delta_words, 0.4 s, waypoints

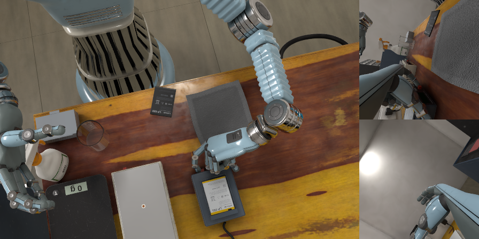R -233 615 76, 98 -12 -13, -12 4 -99, 108, tips 16 23 126, 25 155 127, 7 155 127, -11 156 122, -28 156 103. L 97 945 115, 10 81 -57, 99 -11 3, 49, tips 15 -37 129, 15 -139 128, 7 -67 69, -9 -62 60, -22 -61 53. Camera 979, 0 97 26, 100 0 0

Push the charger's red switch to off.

R right 0 L up 13 away 10 tipaway 0 open 12t501506500i500500500m500498512r499499511l502500509
